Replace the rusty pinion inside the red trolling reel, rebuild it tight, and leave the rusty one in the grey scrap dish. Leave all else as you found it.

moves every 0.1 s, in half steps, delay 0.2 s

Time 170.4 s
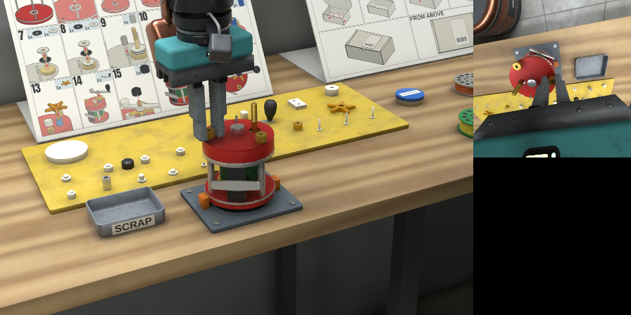C527 R488602465500600500424500435014

R501498502498346501500
R502498499500346500500
R502498500500344500500
R502498500500344500500
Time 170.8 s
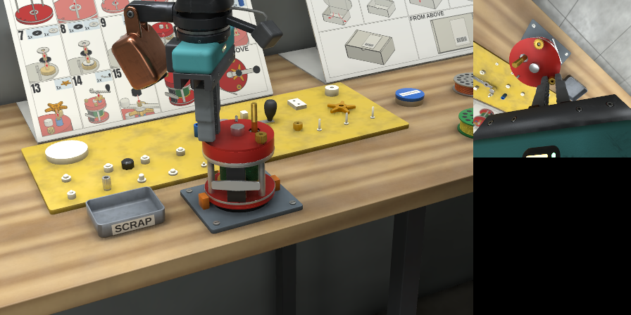C527 R488602465500600500497500400014

R502498500498344500500
R502498501498344499500
R501498498498344499500
R501498499500344500500
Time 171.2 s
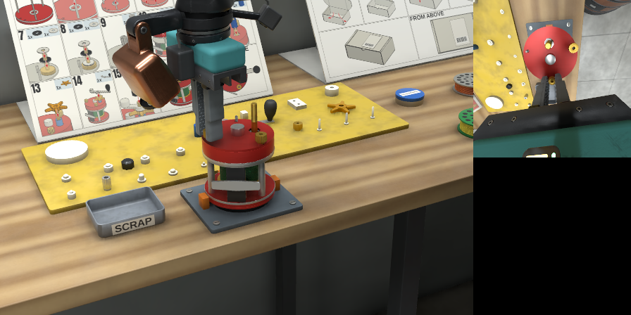C527 R488602465500600500571500430014

R502496499500344500500
R502494499500344500500
R502492500500344500500
R502490500500346500500
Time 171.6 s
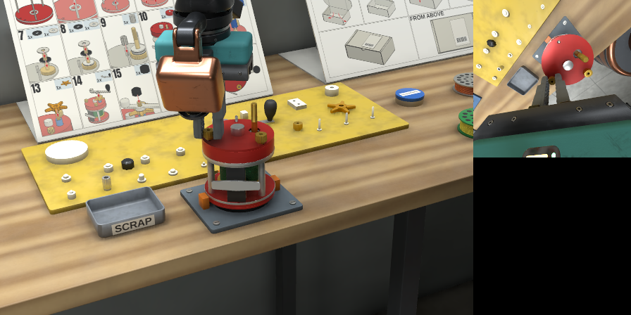C527 R487602465500600500600500505014

R502490501500374500500
R503492499500418500500
hold
hold
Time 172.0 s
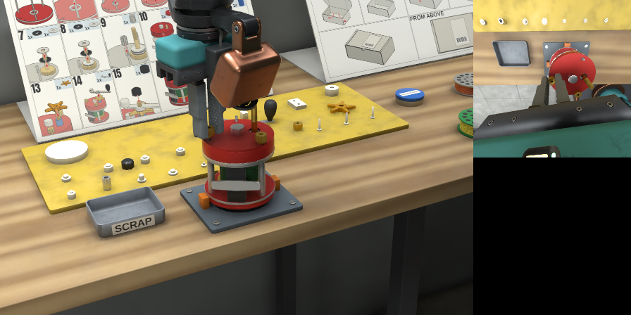C527 R487601465500600500570500571014

hold
hold
R503494500
R503480500
R503462503500504500500
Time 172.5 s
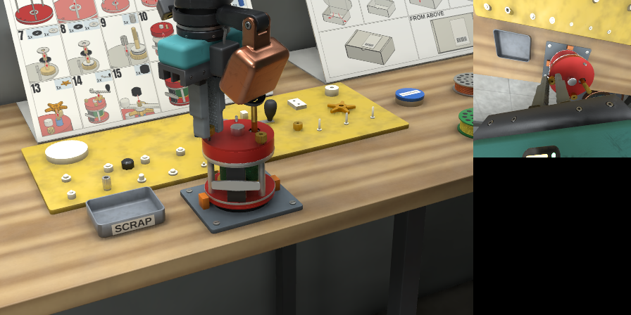C527 R487601465500600500568500574014

R506444519500522500500
R511438539500548500500
R518450577500582500500
R525466609500608500500
